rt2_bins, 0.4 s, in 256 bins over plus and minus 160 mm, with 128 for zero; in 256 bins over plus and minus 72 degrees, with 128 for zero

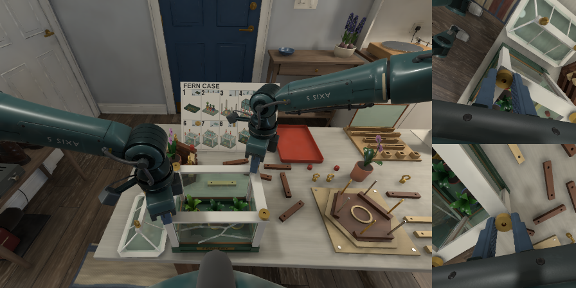R 502 -114 204, -1 0 -100, 93 -37 -1, 22. L 352 117 204, -1 2 -100, 95 32 -1, 23. Base. Head 0 42. Camera 113 0 636, 74 0 -67, 0 -100 0

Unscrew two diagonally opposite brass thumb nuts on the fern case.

0 128 128 128 129 128 200 221 129 128 128 129 127 201 221 128 128 128 128 128
